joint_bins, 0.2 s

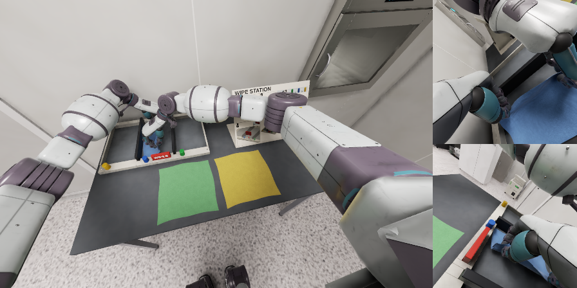R joints 92 19 -87 79 92 -51 -36, 720 150 51, 0 0 -100, 3 100 0, 0, tips 22 63 151, 30 81 154, 6 83 153. L joints 82 26 -53 57 89 -72 -80, 888 149 57, 18 -1 -98, 4 100 0, 0, tips 20 -49 154, 30 -60 154, 5 -61 155. Torso joints 485. Base. Head -15 52. Camera 186 -19 643, 60 -16 -78, -26 -97 0

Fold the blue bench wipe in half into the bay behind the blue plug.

126 132 128 129 128 129 125 0 128 128 128 128 128 128 128 128 128 127 125 127 127 127 131 129 0 128 128 128 128 128 128 128 128 128 128 128 128 128 128 128
